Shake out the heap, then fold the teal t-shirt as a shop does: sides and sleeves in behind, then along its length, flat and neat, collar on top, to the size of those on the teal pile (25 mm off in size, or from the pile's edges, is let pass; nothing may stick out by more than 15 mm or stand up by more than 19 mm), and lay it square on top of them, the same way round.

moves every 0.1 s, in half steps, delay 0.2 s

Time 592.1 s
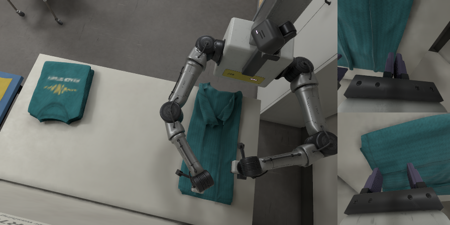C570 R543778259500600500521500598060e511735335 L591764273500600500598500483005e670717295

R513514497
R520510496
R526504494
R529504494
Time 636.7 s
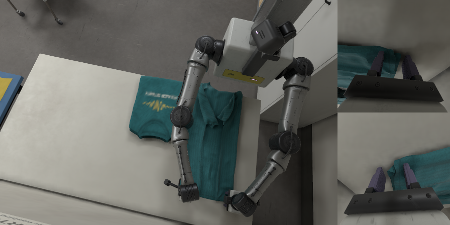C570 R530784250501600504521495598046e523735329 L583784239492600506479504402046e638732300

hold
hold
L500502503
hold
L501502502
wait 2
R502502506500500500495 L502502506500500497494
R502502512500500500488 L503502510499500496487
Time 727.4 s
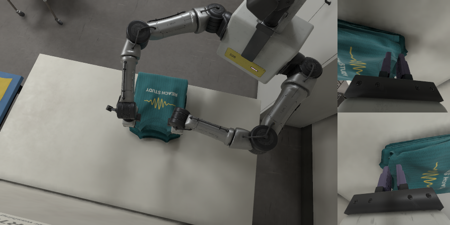C570 R464754333501600506514494599016e472688409 L518753325501600506486506401016e595699296

R506532526494500500500 L503530529
R502532512 L500532513497500500500
R500532503 L500532503
R500530500500500500503 L500530500498500501503
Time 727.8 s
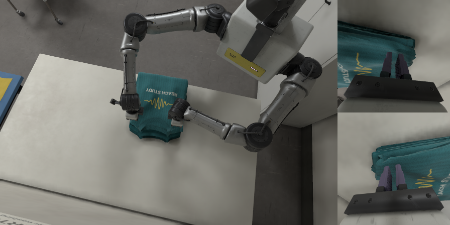C570 R465759341500600500514500599013e469689419 L519759333500600500486500401013e592701299

R500526500 L500526500
R500522500500500500497 L500522500500500500497
R500516500 L502516499
R502510499 L502510499
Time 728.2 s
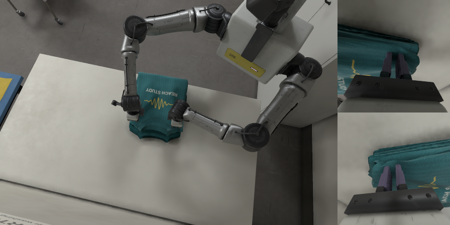C570 R466766341500600500514500599013e469693419 L518765333499600499486499401013e592705300

R500506500500500500496
R500504500 L500504500
R500504497 L500504497
R500504494 L499504493
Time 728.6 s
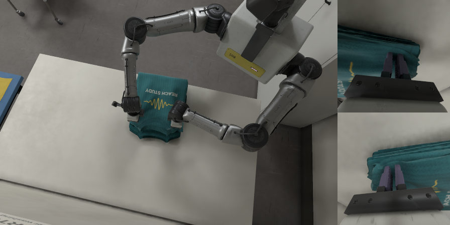C570 R465768341500600500514500599011e469694418 L518767333500600499486499401011e592706300

R501504492 L499504490
R499502490 L501502489
R498502488 L501502486500500500504
R500504487 L500502484
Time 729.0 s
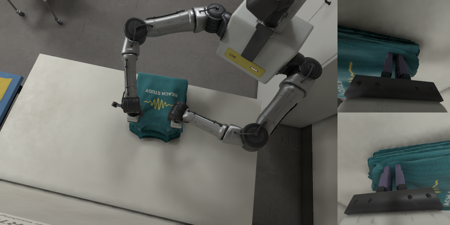C570 R465768340500600500514500599012e469694417 L518767333500600500486500401010e592706300

R500502487 L498502486e502494499
R500502487 L500502487
L499502490500500500497
hold
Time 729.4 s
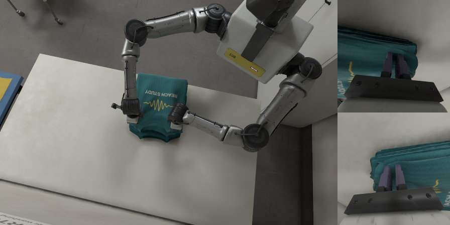C570 R465768338500600500514500599012e470694415 L518767331500600500486500401011e592706299

hold
hold
hold
hold
